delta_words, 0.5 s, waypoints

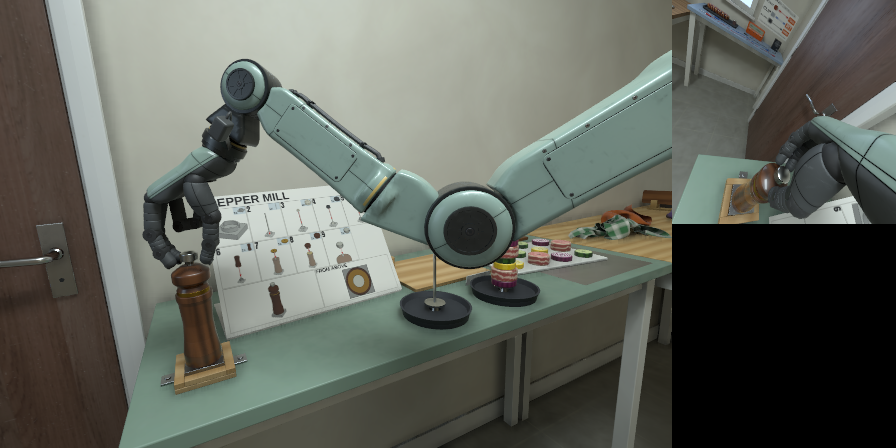R -235 126 485, 0 100 1, -99 0 10, 34, tips 20 29 149, 31 82 150, 8 83 150, -14 48 80. Base. Camera 325, -1 19 98, 100 6 0

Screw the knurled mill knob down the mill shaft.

R left 1 up 1 tipnear 1 ccw 43 close 1t500500500i500500500m500501500r500500499
